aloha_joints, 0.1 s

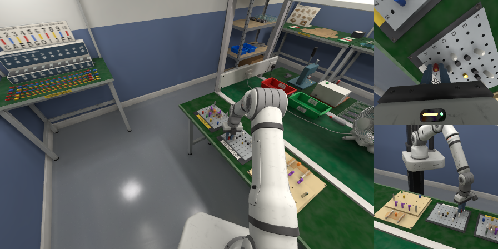R joints -10 59 80 -1 41 -8, 681 110 784, -1 -1 -100, 32 -95 0, 18. Torso joints 518. Base. Camera 0 175 1551, 66 22 -72, 31 -95 0
[-0.177, 1.028, 1.401, -0.009, 0.720, -0.146, 0.16, 0.518, 0.000, 0.000, 0.000]

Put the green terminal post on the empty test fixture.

[-0.177, 1.017, 1.404, -0.009, 0.727, -0.146, 0.16, 0.518, 0.000, 0.000, 0.000]
